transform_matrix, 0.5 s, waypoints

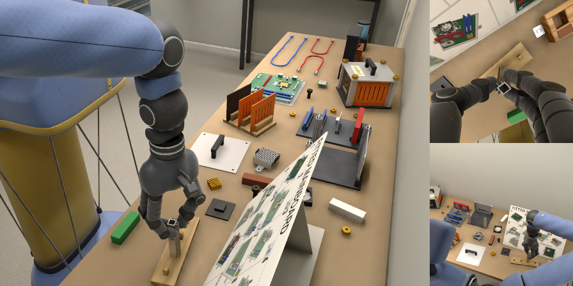R 577 -324 109, 1 0 -100, -60 -80 0, 7, tips 0 -17 177, 15 12 179, -15 14 179. Base. Camera 837 -772 662, -30 76 -57, 93 37 1
matrix: 0.799 -0.601 0.010 0.577 -0.601 -0.799 -0.004 -0.324 0.010 -0.003 -1.000 0.109; gripper: 0.007; thumb: 0.000 -0.017 0.177; index: 0.015 0.012 0.179; middle: -0.015 0.014 0.179
base: 0.000 0.000 0.000

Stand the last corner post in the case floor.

matrix: 0.799 -0.601 0.010 0.577 -0.601 -0.799 -0.004 -0.323 0.010 -0.003 -1.000 0.116; gripper: 0.000; thumb: 0.000 -0.005 0.172; index: 0.015 0.004 0.175; middle: -0.015 0.006 0.174
